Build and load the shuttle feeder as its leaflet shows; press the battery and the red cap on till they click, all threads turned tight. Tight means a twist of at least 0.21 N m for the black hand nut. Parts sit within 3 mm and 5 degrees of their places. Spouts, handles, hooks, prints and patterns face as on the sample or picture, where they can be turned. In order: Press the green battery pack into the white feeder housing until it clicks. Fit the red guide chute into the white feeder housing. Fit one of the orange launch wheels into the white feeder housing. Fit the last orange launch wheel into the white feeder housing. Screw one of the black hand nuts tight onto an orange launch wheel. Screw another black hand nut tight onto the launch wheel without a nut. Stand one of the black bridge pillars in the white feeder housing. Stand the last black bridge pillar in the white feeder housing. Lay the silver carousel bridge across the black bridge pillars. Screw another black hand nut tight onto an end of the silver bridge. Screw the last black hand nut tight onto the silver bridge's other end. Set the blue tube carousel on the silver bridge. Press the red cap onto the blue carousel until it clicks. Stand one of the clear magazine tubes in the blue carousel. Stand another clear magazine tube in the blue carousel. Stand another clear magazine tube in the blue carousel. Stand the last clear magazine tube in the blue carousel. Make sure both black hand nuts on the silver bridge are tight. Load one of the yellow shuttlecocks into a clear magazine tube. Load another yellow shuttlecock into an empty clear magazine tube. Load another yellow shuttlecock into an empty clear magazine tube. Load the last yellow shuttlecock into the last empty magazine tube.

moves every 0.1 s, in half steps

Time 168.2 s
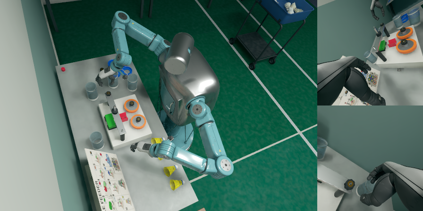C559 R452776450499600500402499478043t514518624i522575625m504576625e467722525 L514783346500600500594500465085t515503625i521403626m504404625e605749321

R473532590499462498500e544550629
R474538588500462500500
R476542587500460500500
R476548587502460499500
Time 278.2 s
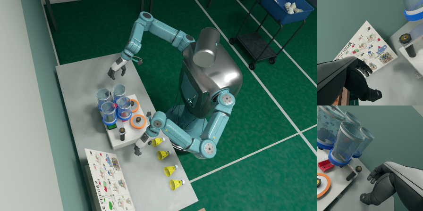C559 R471770463500600500414500448042t515518625i521576625m504575625e505731547 L517782351520598497572487568055t515488625i521418626m504418626e590754344

R553484589502490499500 L563530450500468487500
R551488588502490499500 L560534449500468487500e539494479
R550488586501488497500 L560534449500466487500e540490481
R552486585501488497500 L560532449502466489500
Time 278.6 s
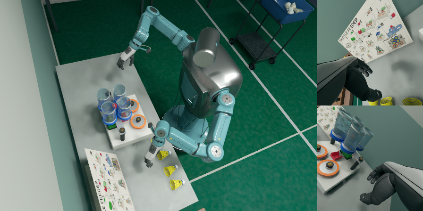C559 R482766481500600500419500442042t515518625i521576625m504575625e515734566 L531789340529596503552482584055t515488625i521418626m504418626e599754340

R552484585501490497500 L561534451502468489500
R545484577501492497500 L560538449502468489500
R534488558501494497500 L560538449502466489500
R522492539502496499500 L560538449505466490500
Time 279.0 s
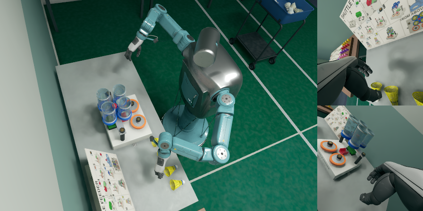C559 R491763497500600500423500437042t515518625i521576625m504575625e527738580 L544797330535593513528476593055t515488625i521418626m504418626e607756338

R511496519 L560540449505466490500
L558540449505468490500
R500500500 L559542451505468490500
L559544451506468492500
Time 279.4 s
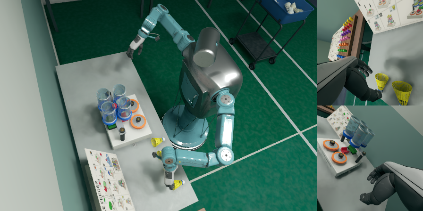C559 R493763500500600501423501436042t515518625i521576625m504575625e529739582 L556805320537590524505472596055t515488625i521418626m504418626e613758337

L556546454507468491500
L549546459506470494500
L532540471504478494500e504504501
L518530485503484497500
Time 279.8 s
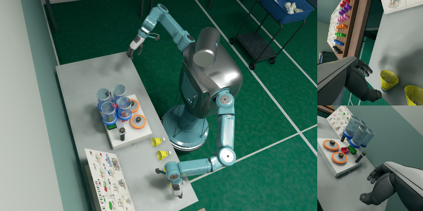C559 R493763500500600501423501436042t515518625i521576625m504575625e529739582 L568815311535586538480467592055t515488625i521418626m504418626e616760337

L506514494
hold
R500500500500498500500 L500500500
hold
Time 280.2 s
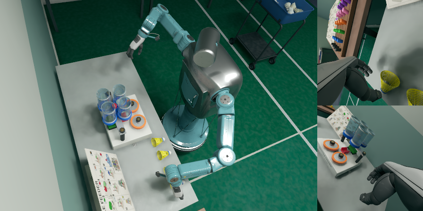C559 R493763500500600501423501436042t515518625i521576625m504575625e529739582 L569817310533585540477466591055t515488625i521418626m504418626e616760337

hold
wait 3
L499498503
hold
hold
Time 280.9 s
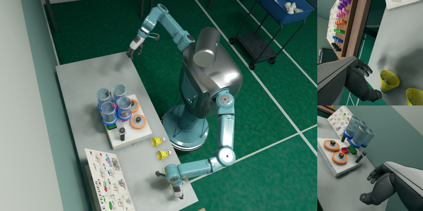C559 R493763500500600501424501435042t515518625i521576625m504575625e529739582 L568817311533585540477467591055t515488625i521418626m504418626e616760337

hold
Lt500501500i500498500m500501499
Lt500507501i499492501m500514493
Lt500515500i496484500m501529479
Lt500520498i495481498m501534461
Lt500517497i496485497m501523459
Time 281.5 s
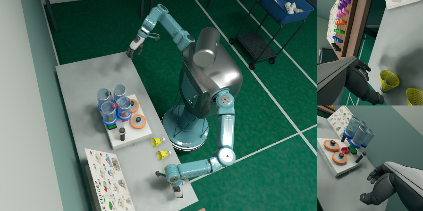C559 R493763500500600501424501435042t515518625i521576625m504575625e529739582 L568817311533585540477467591062t515502625i518402626m505447604e616760337

Lt500511498m501509472
Li499497499m501502488
Lm501500496
Lm500500498
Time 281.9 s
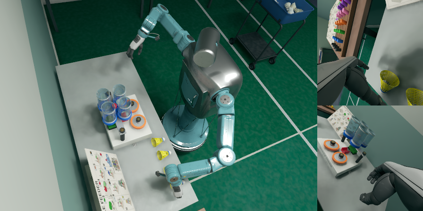C559 R493763500500600501424501435042t515518625i521576625m504575625e529739582 L568817311533585540477467591072t515513623i516395624m506456576e616760337

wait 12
Lt500498501i499506502
Lt500493502i500511502
Lt500488501
Lt500488501i500506500
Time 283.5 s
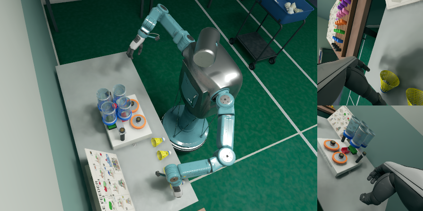C559 R493763500500600501424501435042t515518625i521576625m504575625e529739582 L568817311533585540477467591062t515507624i515405626m506456574e616760337

Lt500490500i500504500
Li499504500
Lt500503499i500502500
Lt500501500i500508500m500500498
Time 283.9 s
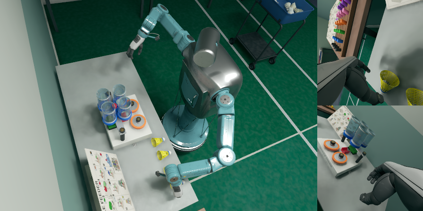C559 R493763500500600501424501435042t515518625i521576625m504575625e529739582 L568817311533585540477467591050t515498625i515409626m506456574e616760337

Lt500501500i500499500m500501500
Lt500495500i500502500m500500499
Lt500502500i500498500m500500501
L497510503t500502500
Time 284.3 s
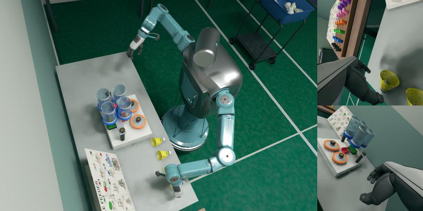C559 R493763500500600501424501435042t515518625i521576625m504575625e529739582 L568817311533585540477467591050t515498625i515411626m506456574e616760337

L492520507499502498500t500497500i500504500m500500499
L489528510t500491500i500508500m500500497
L487532511499502498500
L487536511t500501500i500495500m500500502
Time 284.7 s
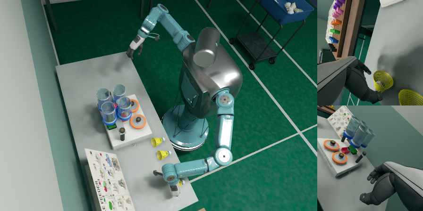C559 R493763500500600501424501435042t515518625i521576625m504575625e529739582 L566822313535585539477467592040t515492625i515418626m506456572e613763338

L486536509t500502500i500497500
L490530508i500500499m500500502
L492524507t500495500i500507500m500500499
L495512504t500500499i500501500m501500500
